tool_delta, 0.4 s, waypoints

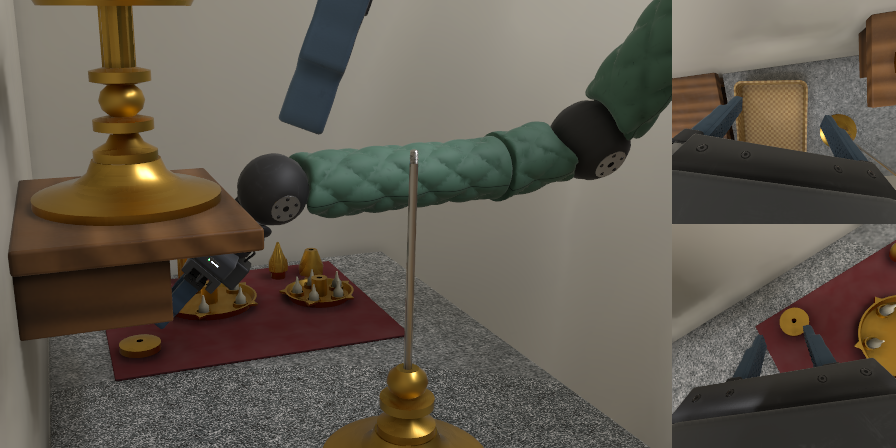R -215 371 913, -66 75 0, 0 0 100, 53. L -14 50 410, -33 93 -13, -2 13 99, 110. Base. Camera 1205, 0 27 96, 100 0 0

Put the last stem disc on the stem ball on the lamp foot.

R527516534494500506500 L500500500 B500501500
